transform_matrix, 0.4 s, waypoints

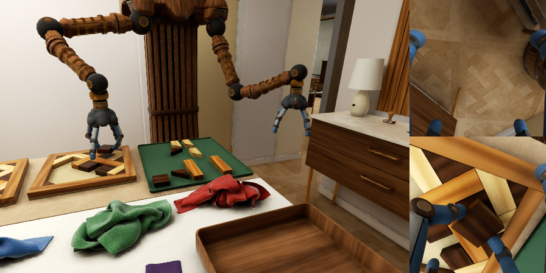R 466 -516 78, 0 0 -100, 49 87 0, 54, tips 0 -37 179, 116 0 177, 0 37 178, -117 0 177. L 680 392 117, 0 0 -100, 0 -100 0, 195, tips 0 110 179, 110 0 179, 0 -110 179, -110 0 179. Base. Camera 1556 -541 466, -85 41 -32, 43 90 1
right matrix: -0.870 0.493 -0.003 0.466 0.493 0.870 0.001 -0.516 0.003 0.000 -1.000 0.078; gripper: 0.054; thumb: 0.000 -0.037 0.179; index: 0.116 0.000 0.177; middle: 0.000 0.037 0.178; ring: -0.117 0.000 0.177
left matrix: 1.000 -0.001 -0.002 0.680 -0.001 -1.000 0.000 0.392 -0.002 0.000 -1.000 0.117; gripper: 0.195; thumb: 0.000 0.110 0.179; index: 0.110 0.000 0.179; middle: 0.000 -0.110 0.179; ring: -0.110 0.000 0.179
base: 0.000 0.000 0.000

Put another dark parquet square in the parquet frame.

right matrix: -0.743 0.669 -0.002 0.455 0.669 0.743 -0.002 -0.613 0.000 -0.003 -1.000 0.077; gripper: 0.039; thumb: 0.000 -0.024 0.174; index: 0.115 0.000 0.177; middle: 0.000 0.020 0.171; ring: -0.116 0.000 0.177
left matrix: 1.000 0.000 -0.002 0.680 0.000 -1.000 0.000 0.392 -0.002 0.000 -1.000 0.118
